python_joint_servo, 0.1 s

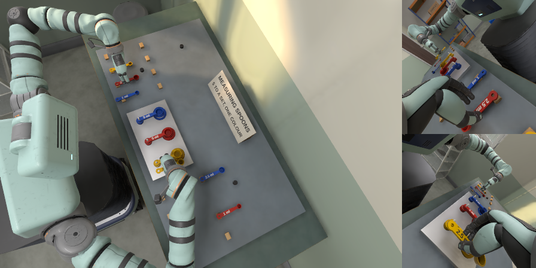R joints 93 79 -45 120 -87 84 132, 478 -132 97, -1 -1 -100, 0 100 -1, 9, tips 12 29 105, 18 51 105, 3 51 105. L joints 26 102 5 115 -71 84 93, 455 299 50, 0 0 -100, 1 100 0, 25, tips 13 -21 104, 18 -58 106, 4 -58 105. Torso joints 51. Base. Camera 478 -265 898, 19 24 -95, 90 -42 8
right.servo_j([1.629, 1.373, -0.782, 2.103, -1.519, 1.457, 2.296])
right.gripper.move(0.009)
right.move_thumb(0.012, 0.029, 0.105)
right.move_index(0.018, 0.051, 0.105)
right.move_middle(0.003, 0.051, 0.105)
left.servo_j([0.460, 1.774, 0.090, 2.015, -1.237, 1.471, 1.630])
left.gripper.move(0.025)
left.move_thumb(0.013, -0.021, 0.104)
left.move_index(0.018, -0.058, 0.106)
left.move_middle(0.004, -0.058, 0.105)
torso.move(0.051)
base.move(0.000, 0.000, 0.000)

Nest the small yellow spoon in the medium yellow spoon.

right.servo_j([1.679, 1.272, -0.817, 2.089, -1.584, 1.444, 2.387])
right.gripper.move(0.000)
right.move_thumb(0.013, 0.043, 0.100)
right.move_index(0.018, 0.042, 0.102)
right.move_middle(0.003, 0.046, 0.103)
left.servo_j([0.463, 1.776, 0.087, 2.016, -1.237, 1.471, 1.632])
left.move_thumb(0.013, -0.020, 0.104)
left.move_middle(0.004, -0.057, 0.105)
